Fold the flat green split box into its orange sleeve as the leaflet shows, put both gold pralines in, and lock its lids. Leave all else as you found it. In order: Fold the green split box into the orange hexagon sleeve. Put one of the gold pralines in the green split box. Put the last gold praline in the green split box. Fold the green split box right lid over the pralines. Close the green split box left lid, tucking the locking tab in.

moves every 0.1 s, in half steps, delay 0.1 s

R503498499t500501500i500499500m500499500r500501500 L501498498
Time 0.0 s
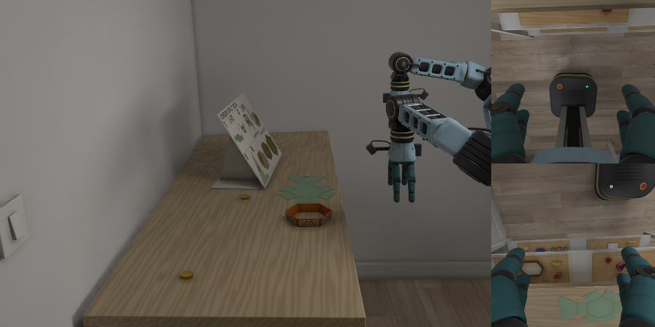C516 R624610698500600500486500401112t519434631i519566631m481566631r481434631e698575689 L598625595500600500514500599112t519566631i519434631m481434631r481566631e620584523

R501486498t500512500i500488500m500488500r500512500 L501486498
R501468496 L503468499
R501462496t500511499i500489499m500489499r500511499 L503464497
Rt500511499i500490499m500490499r500510499 L503472497
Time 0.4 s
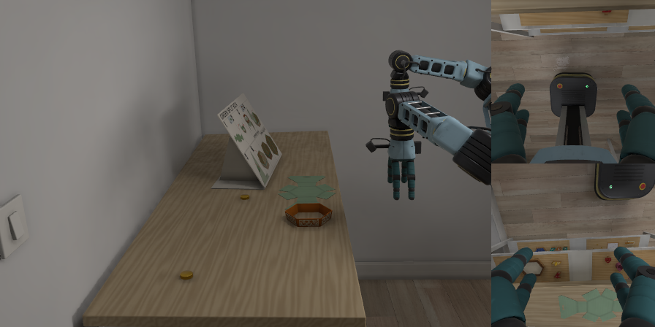C516 R624608698500600500486500401094t519445631i519556632m481556632r481444632e697575688 L598623595500600500514500599112t519566631i519434631m481434631r481566631e620584524

R503486497t500512500i500489500m500489500r500511500
Rt500513500i500488500m500488500r500512500
Rt500513500i500488500m500488500r500512500
Rt500512500i500488500m500488500r500512500
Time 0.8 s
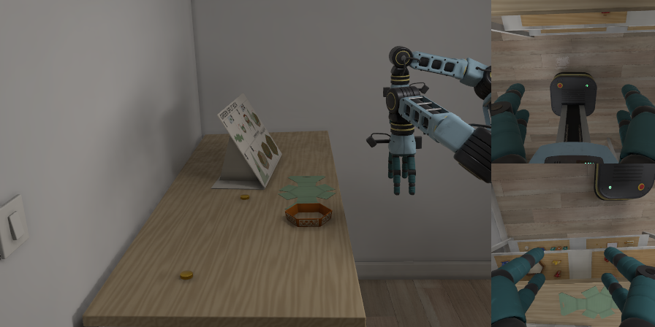C516 R624605698500600500486500401067t519460631i519543631m481543631r481457631e697574687 L598620595500600500514500599112t519566631i519434631m481434631r481566631e621583524

Rt500512500i500488500m500488500r500512500
Rt500512500i500488500m500488500r500512500
R503498497t500512500i500488500m500488500r500512500
R503496497t500505500i500488500m500488500r500512500 L503498497
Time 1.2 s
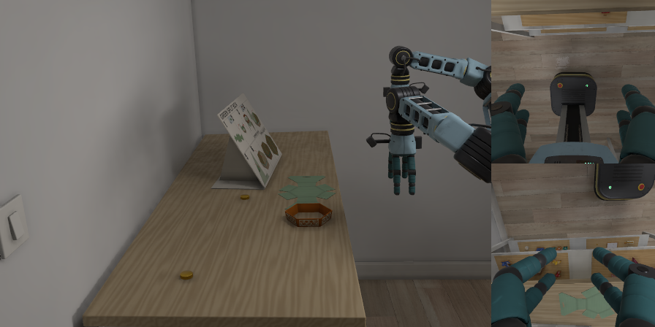C516 R625605698500600500486500401038t519475631i519530631m481530631r481470631e697574687 L598620595500600500514500599112t519566631i519434631m481434631r481566631e621583524

Rt500505500i500495500m500495500r500505500
Ri500494500m500494500r500506500
Rt500504499i500494498m500494498r500506498
Rt500512496i500481493m500481493r500519493 L501500496
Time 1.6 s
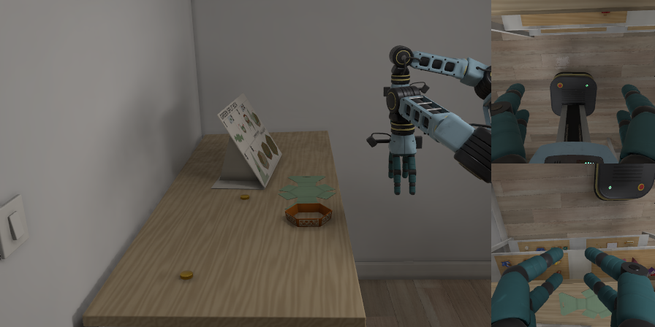C516 R625605698500600500486500401022t519482631i519520631m481520631r481480631e697574687 L598620595500600500514500599112t519566631i519434631m481434631r481566631e621583524

Rt500504499i500493498m500493498r500507498
Rt500498501i500502501m500502501r500498501 L501498496
R501492496t500494502i500508503m500508503r500492503e497492501 L501492498e500492500
R501480496e497482501 L501480498e500480500
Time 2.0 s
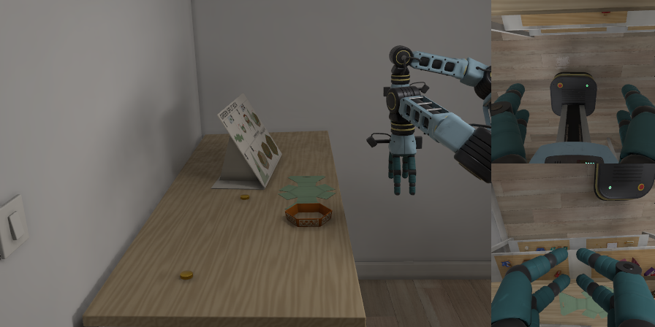C516 R625605698500600500486500401014t519484630i519515630m481515630r481485630e697574687 L598620595500600500514500599112t519566631i519434631m481434631r481566631e621583524

R503464499e497466501 L503464499e500464500
R503448499e498452499 L503450497e499452502
R503434499i500501501m500501501r500499501e497442497 L503436497e501444503
R501428496e495438496 L501430496e501440504
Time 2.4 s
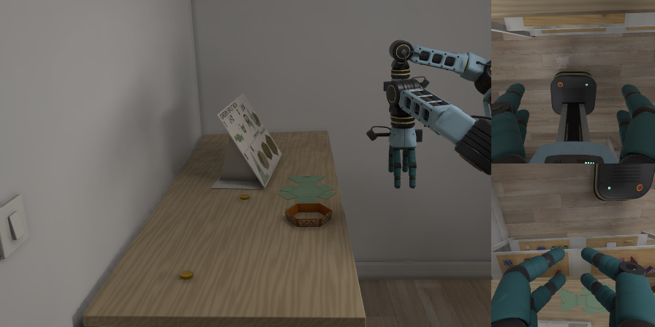C516 R625599698500600500486500401018t519483631i519517630m481517630r481483630e697570687 L598615595500600500514500599112t519566631i519434631m481434631r481566631e621578524

R501432496e497438497 L501432498e501440504
R501434496e496440499 L501434498e501440503
R503438499e498442499 L503438499e501442503
R503442499e498444499 L503444499e500444500
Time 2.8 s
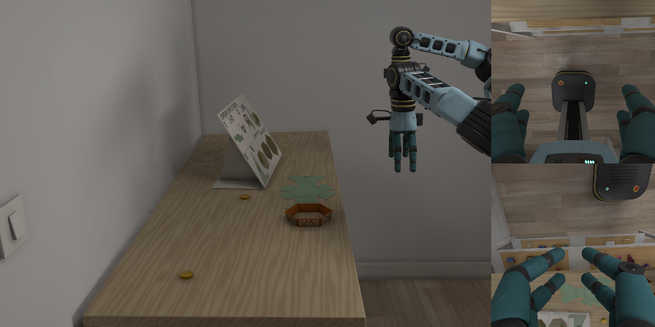C516 R625587697500600500486500401019t519483631i519518631m481518631r481482631e696558686 L598603595500600500514500599112t519566631i519434631m481434631r481566631e621566525

R503444499e498444499 L503444497e500446500
R503444497e498444499 L501446496e500446500
R501444496e498444499 L501444496e500446500
R501444496e499444502 L501446498e497446501
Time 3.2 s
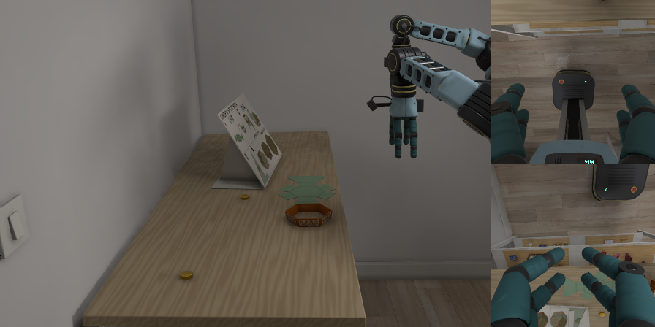C516 R625580698500600500486500401019t519483631i519518631m481518631r481482631e696551686 L598595595500600500514500599112t519566631i519434631m481434631r481566631e621560525

R501442496e497442501 L503442499e497444501
R503442499e499442502 L503442499e497442501
R503442499e500442500 L503442497e500442500
R503446499e499444502 L503448497e498444499
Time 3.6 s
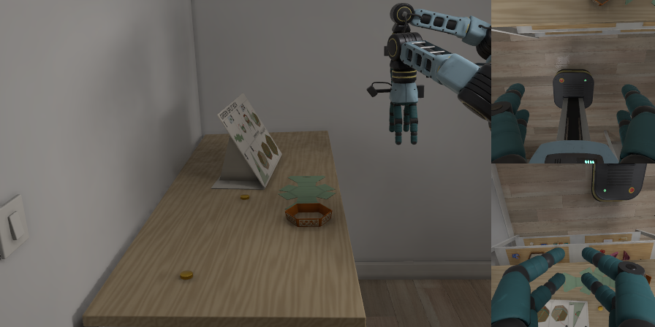C516 R625570698500600500486500401019t519483631i519518631m481518631r481482631e696540687 L598585595500600500514500599112t519566631i519434631m481434631r481566631e621548525

R501456496e501450504 L501458496e497450497
R501470496e501464504 L501472498e496466499
hold
hold
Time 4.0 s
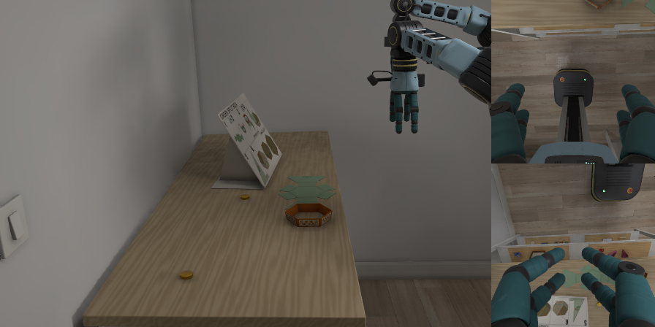C516 R625564697500600500486500401019t519483631i519518631m481518631r481482631e697533687 L598580595500600500514500599112t519566631i519434631m481434631r481566631e621542524

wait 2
R503498497 L503498497
L504500499503500497500
L508502507511498493500
L513506519522498484500
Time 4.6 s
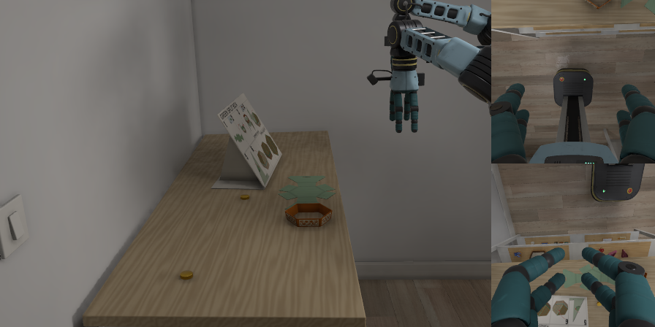C516 R625564697500600500486500401019t519483631i519518631m481518631r481482631e697533687 L598580595501600501514499599112t519566631i519434631m481434631r481566631e621542524

L521508532534494474500e484522480
L527506545548492464500e481532470
L529498556560484453500e478542461
L529480565573476442500e472554452
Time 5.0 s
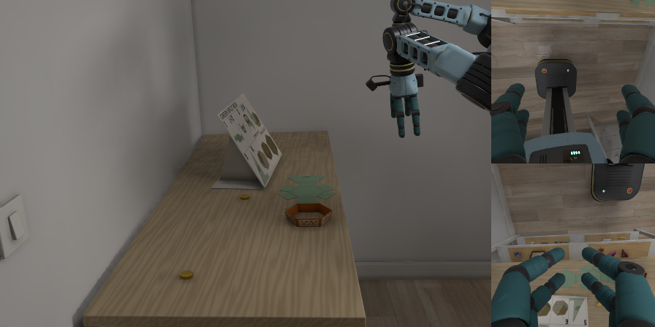C516 R625564698500600500486500401019t519483631i519518631m481518631r481482631e697533687 L601581601515597519509479597112t519566631i519434631m481434631r481566631e619545521

L522458567581466428500e469568443
L504432563590456417500e472576433
L472406550596442404500e478586423
L429386529600428393500e484598416
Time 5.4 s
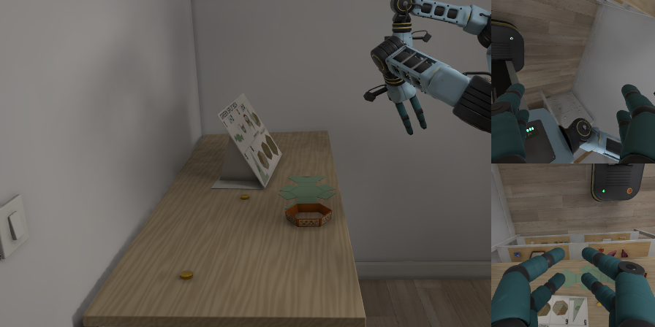C516 R625564698500600500486500401019t519483631i519518631m481518631r481482631e697533687 L605574613539569561477443579112t519566631i519434631m481434631r481566631e614554513

L375380493598414379500e492608411
L316394450595402365500e504614406
L260434397586392352500e521614401
L223494344578384341500e536612400
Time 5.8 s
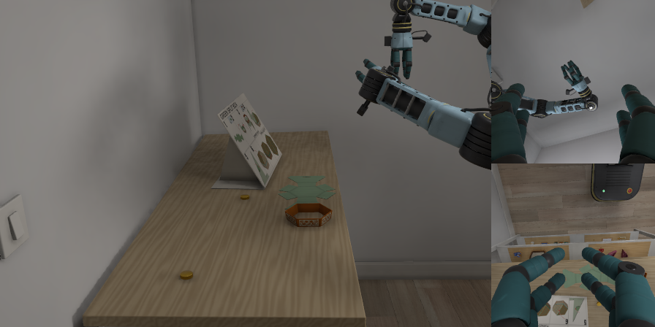C516 R625564697500600500486500401019t519483631i519518631m481518631r481482631e697533687 L585554614524502597415452522112t519566631i519434631m481434631r481566631e613569500

L215568301566382330500e547602406
L240638278556384323500
L293692283548394316500e553568431
L365718321544408310500e538550456
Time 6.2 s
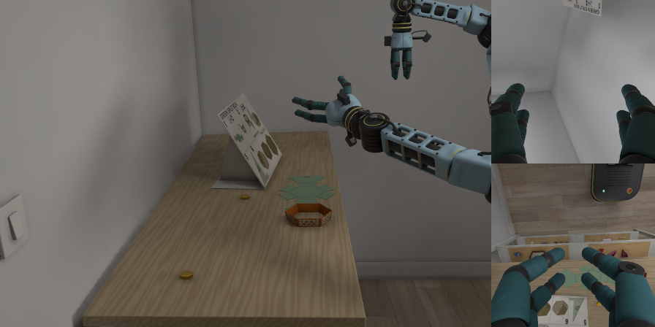C516 R625564697500600500486500401019t519483631i519518631m481518631r481482631e697533687 L535567580441484579427553457112t519566631i519434631m481434631r481566631e621586482

L437714394546428304500e509538492
L490678492562442299500
L506624580578446313500
L498578635587440337500
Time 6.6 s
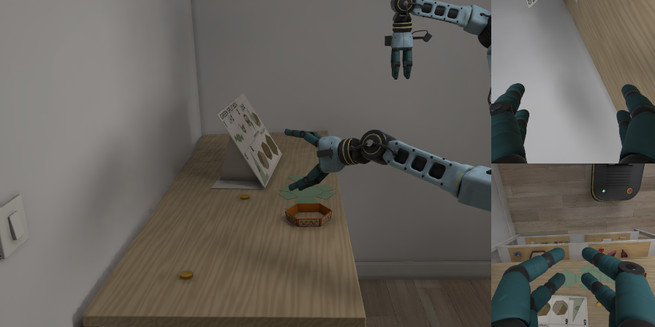C516 R625564697500600500486500401019t519483631i519518631m481518631r481482631e697533687 L526596568426533558515593467112t519566631i519434631m481434631r481566631e622591482

L485550655584430366500
L481544656577422385500
L490546653571418397500e454512672
L507552648563416403500e474514669
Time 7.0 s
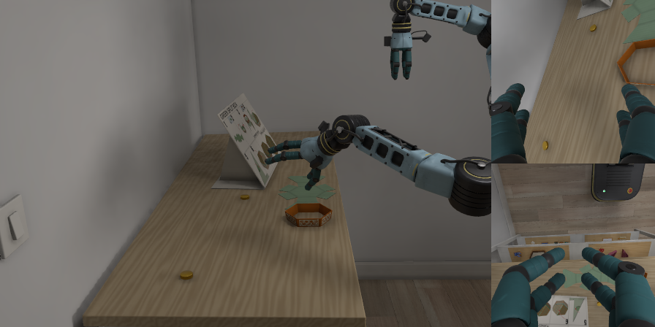C516 R624564697500600500486500401019t519483631i519518631m481518631r481482631e697533687 L524606592441559555579556524112t519566631i519434631m481434631r481566631e609592504

L525560637555414407500
L536566616543412411500
L541570577529410415500
L540566524512406422500
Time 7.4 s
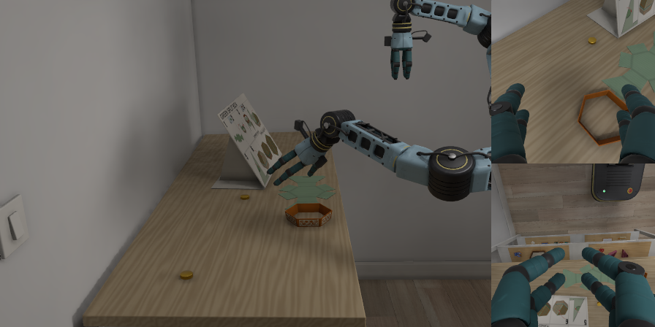C516 R625564698500600500486500401019t519483631i519518631m481518631r481482631e697533687 L528616613451572549571500570112t519566631i519434631m481434631r481566631e606594530

L534556461495402427500
L529540404483402433500
L522520368474408440500
L519502357472418452500
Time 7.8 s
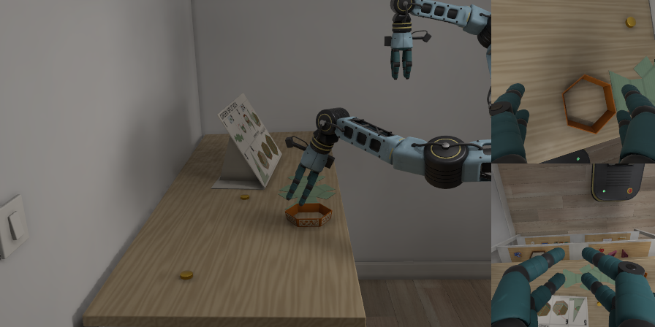C516 R625564698500600500486500401019t519483631i519518631m481518631r481482631e697533687 L533626605467592522515482597112t519566631i519434631m481434631r481566631e607590542

L517488364473430461500e498460495
L519482384476444471500e499464491
L516482408480458478500e497468497
L513484437486472485500
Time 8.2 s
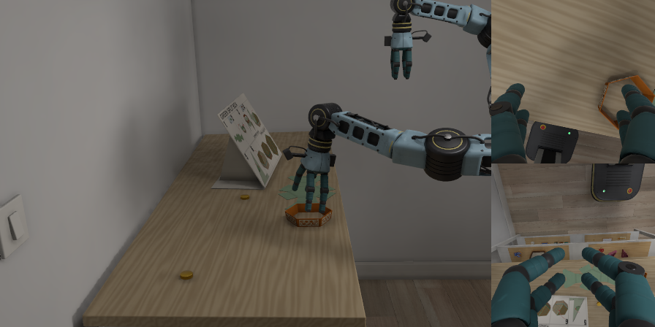C516 R625564697500600500486500401019t519483631i519518631m481518631r481482631e697533687 L536624585481598500479495598112t519566631i519434631m481434631r481566631e607585540

L507490462
L505494480
hold
hold
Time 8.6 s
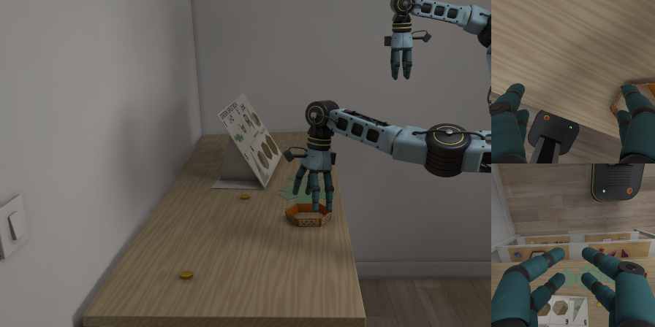C516 R625564698500600500486500401019t519483631i519518631m481518631r481482631e697533687 L537623581485599496472500596112t519566631i519434631m481434631r481566631e607584540

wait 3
R496504494497496503500
R484518490490490509500
R467538480479482518500e497524522
R447556469466472531500e498536535
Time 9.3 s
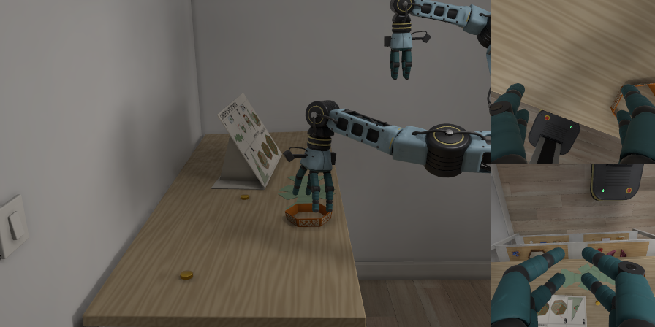C516 R623566697498600497489497401019t519483631i519518631m481518631r481482631e697534689 L537623581485599496472500596112t519566631i519434631m481434631r481566631e607584540

R428570450454464541500e501552547
R412576430441460556500e501568559
R400572409430460569500e500586568
R391558391421466583500e500608574
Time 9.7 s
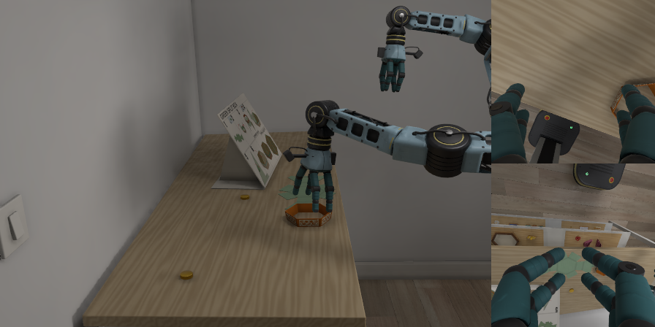C516 R613575690483595475507476403019t519483631i519518631m481518631r481482631e697540694 L537623581485599496472500596112t519566631i519434631m481434631r481566631e607584540

R387538379414476591500e498626573
R388514377408492597500e493644570
R391492385404512594500e488660559
R399480404403532585500e482676547
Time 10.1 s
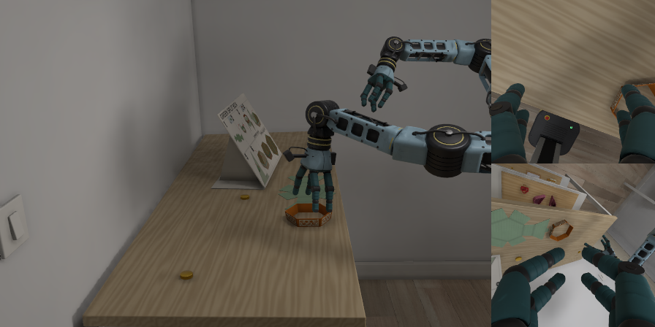C516 R594582672454560434540448425019t519483631i519518631m481518631r481482631e697557705 L537623581485599496472500596112t519566631i519434631m481434631r481566631e607584540

R409484425407550568500e475682530
R421500441412562546500e471690511
R433528450422568518500e463688492
R445560456432566488500e457680472
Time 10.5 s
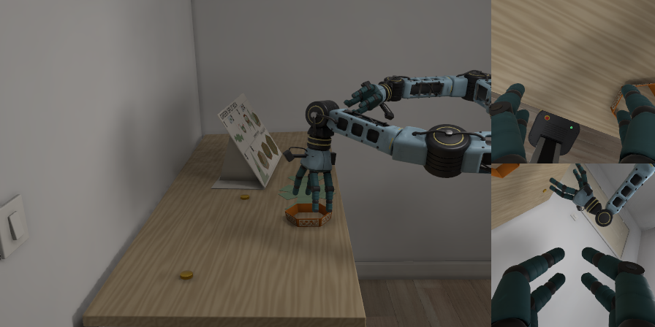C516 R577579657424493436551432447019t519483631i519518631m481518631r481482631e692591711 L537623581485599496472500596112t519566631i519434631m481434631r481566631e607584540

R453596463445560458500e454658461
R460636467457548428500e450630455
R473666461470530407500e444600453
R494676443482508399500e445574458
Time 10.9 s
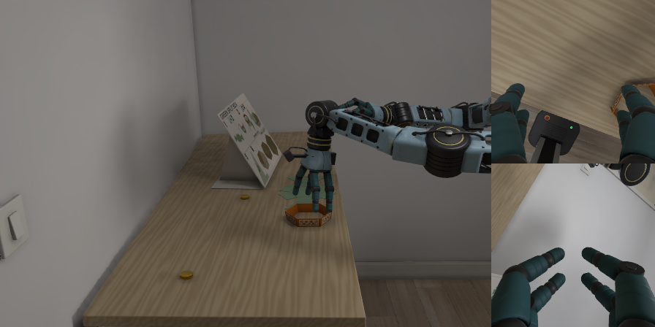C516 R568590654407492464524413458019t519483631i519518631m481518631r481482631e687610707 L537623581485599496472500596112t519566631i519434631m481434631r481566631e607584540

R521668419492486400500e445554462
R549644400497470408500e448540467
R566614394501458422500e451530471
R574582401501454435500e456522474
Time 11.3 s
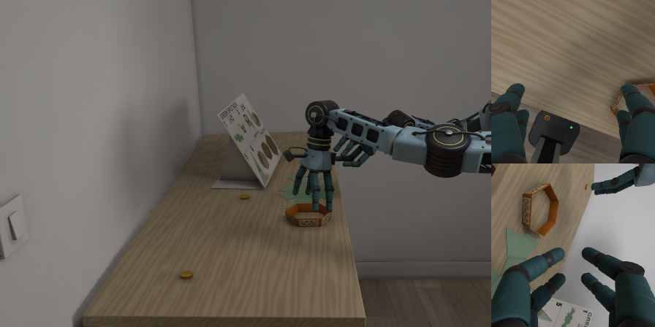C516 R569618644415538463475410465019t519483631i519518631m481518631r481482631e679620701 L537623581485599496472500596112t519566631i519434631m481434631r481566631e607584540

R568556418502458452500e463516479
R555534438502466465500e472512484
R536518462501478479500
R519506481499488489500
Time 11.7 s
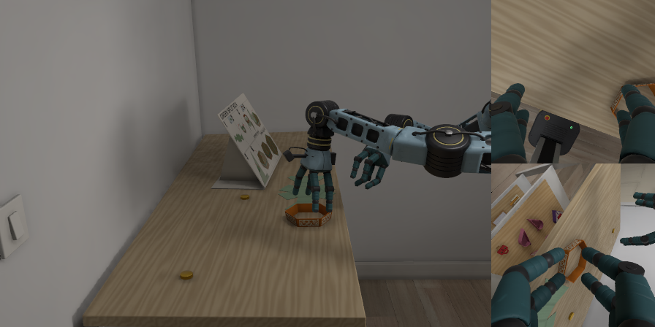C516 R581631629442561446457421456019t519483631i519518631m481518631r481482631e673624697 L537623581485599496472500596112t519566631i519434631m481434631r481566631e607584540

hold
hold
hold
hold
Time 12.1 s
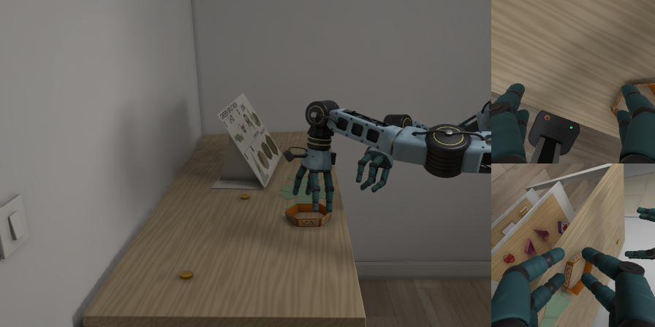C516 R583632627446563444456422455019t519483631i519518631m481518631r481482631e673624697 L537623581485599496472500596112t519566631i519434631m481434631r481566631e607584540

B503496493
B509488480
B517477463
B523467448
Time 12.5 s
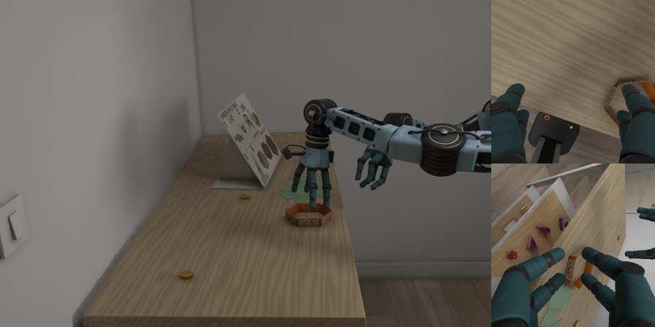C516 R583631633444563446455422456019t519483631i519518631m481518631r481482631e674624699 L535623588485599497476499597112t519566631i519434631m481434631r481566631e605584544

B528460436
B530456429
B531455427
B529457431
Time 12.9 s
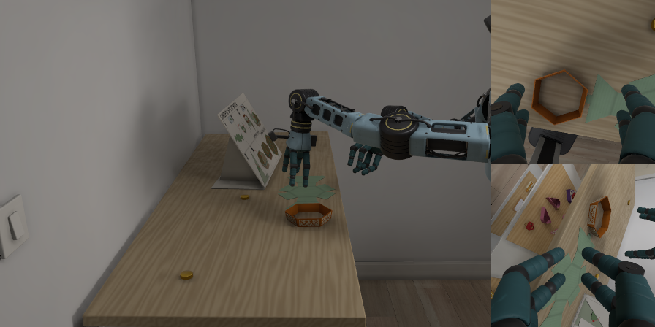C516 R585632673436563457447422465019t519483631i519518631m481518631r481482631e686624719 L530624638485599499494500600112t519566631i519434631m481434631r481566631e592584577

B526463439
B521470452
B515480467
B507490484
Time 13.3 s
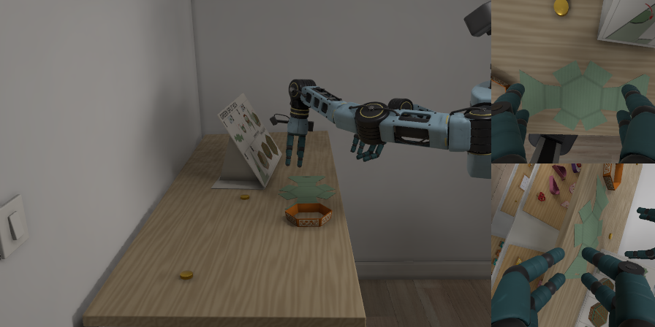C516 R595632707429563467443422474019t519483631i519518631m481518631r481482631e703624736 L534623681485599501510500600112t519566631i519434631m481434631r481566631e584584613

hold
hold
hold
hold
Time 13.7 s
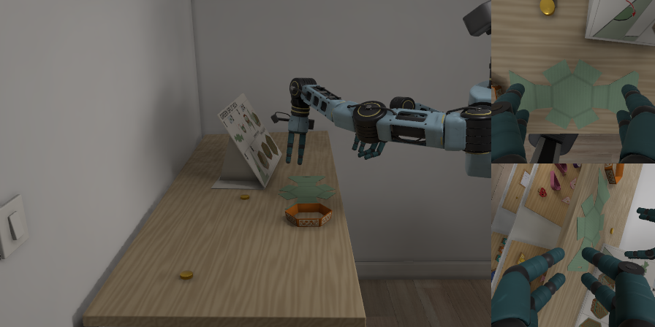C516 R596631709429563469442422475019t519483631i519518631m481518631r481482631e705624739 L535623683485599502511500599112t519566631i519434631m481434631r481566631e584584619

hold
hold
hold
hold
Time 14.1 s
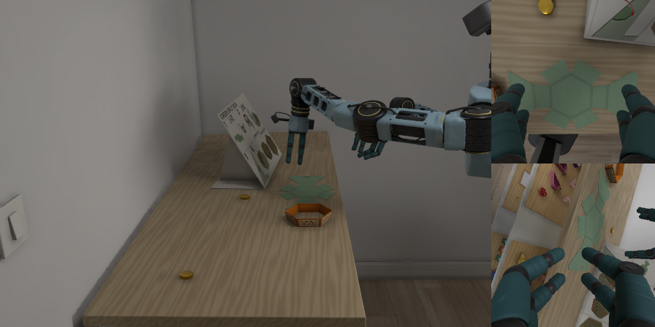C516 R596632710429563469442422475019t519483631i519518631m481518631r481482631e706624739 L535623684485599502511500599112t519566631i519434631m481434631r481566631e584584619

hold
hold
L502542494
L503586492
L503626492
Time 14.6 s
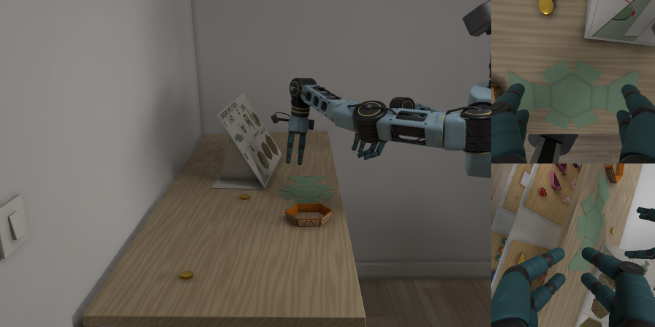C516 R596632709429563469442422475019t519483631i519518631m481518631r481482631e706624739 L535626684485599502511500599112t519566631i519434631m481434631r481566631e584587618

L503634492
L504610495
L504578495
L504554495
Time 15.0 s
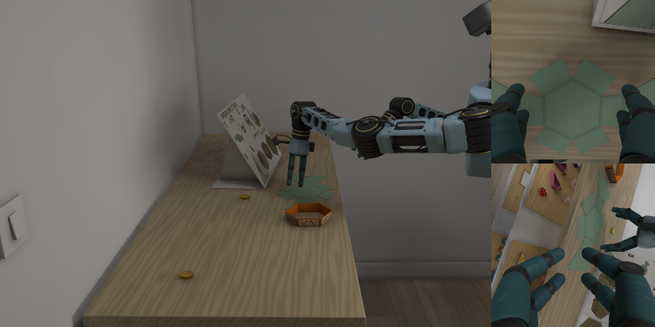C516 R596632709429563469442422475019t519483631i519518631m481518631r481482631e706624739 L535646683485599502511500599112t519566631i519434631m481434631r481566631e584597617

L504542495
L501528496
hold
hold
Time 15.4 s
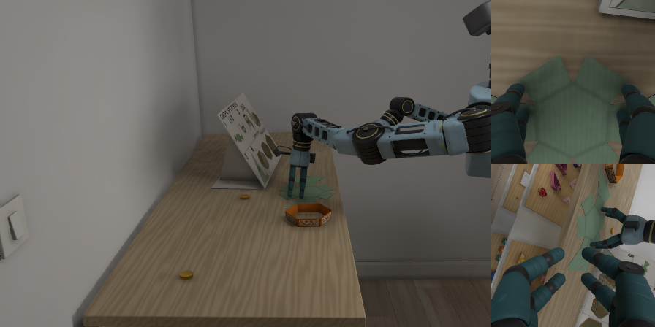C516 R596632709429563469442422475019t519483631i519518631m481518631r481482631e706624739 L536652683485599502511500599112t519566631i519434631m481434631r481566631e584599616

hold
hold
L509500503
L522500510
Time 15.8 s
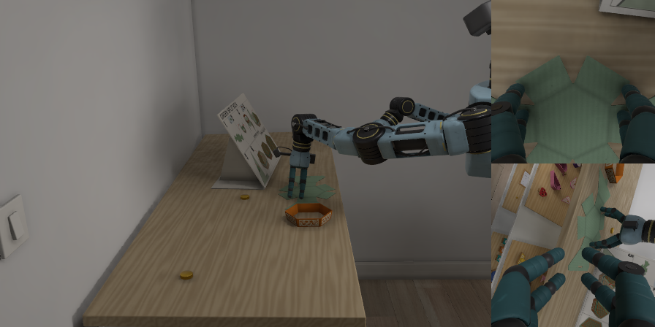C516 R596632709429563469442422475019t519483631i519518631m481518631r481482631e705624739 L536652683485599502511500599112t519566631i519434631m481433631r481566631e584599617

L539500522
R499506497 L555500531m500502501
R490544492498500506500 L565498539e513502519
R479588487495500513500 L568500542e516500522
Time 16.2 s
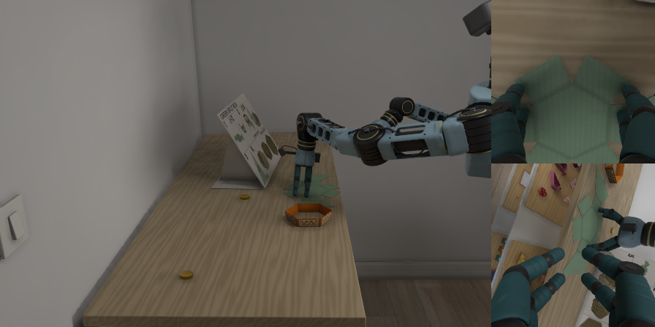C516 R595633709428562469443422475019t519483631i519518631m481518631r481482631e706624738 L543652688485599502511500599112t519566631i519434631m481433631r481566631e585600618

R469622479492500518500 L568500542
R467630478494500519500 L567500540
R477600481495500513500 L550500528m500503501
R489558490
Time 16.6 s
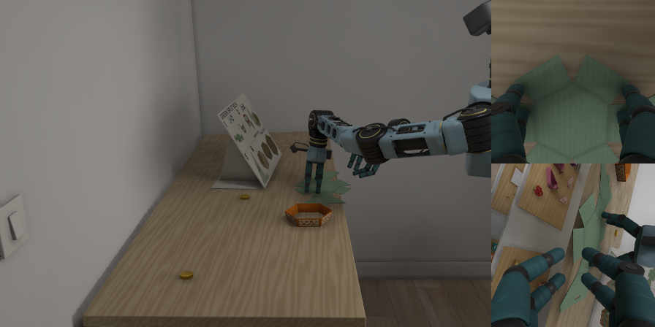C516 R590650706424555466449417478019t519483631i519518631m481518631r481482631e708630733 L552652693484599502511500599112t519566631i519434631m481433631r481566631e587600620

hold
hold
hold
hold
R484500490 Lr500499501
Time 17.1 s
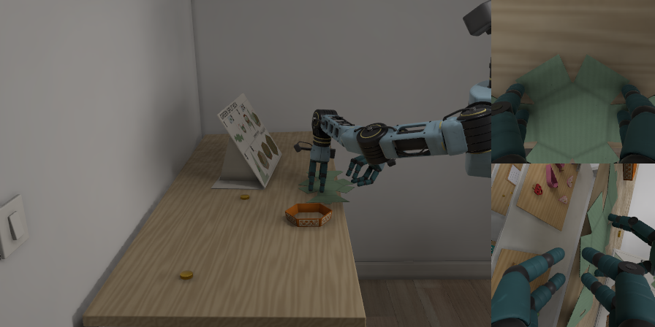C516 R590655706423553466451415478019t519483631i519518631m481518631r481482631e708633731 L554652695485599502511500599112t519566631i519434631m481434631r481566631e588601622

R468500483
R453502476
R450500474499502502500
R462490481498502506500
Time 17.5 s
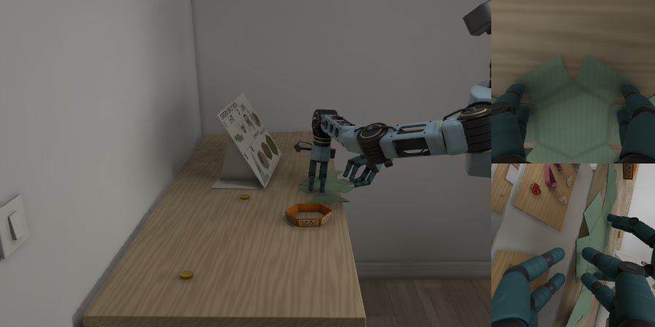C516 R585655704423553466451415478019t519483631i519518631m481518631r481482631e702635729 L554652695485599502511500599112t519566631i519434631m481434631r481567631e588601622

R479478488497502508500 Lr500498500
R490466492497500508500
R492460493
R486456491 Lm500503501
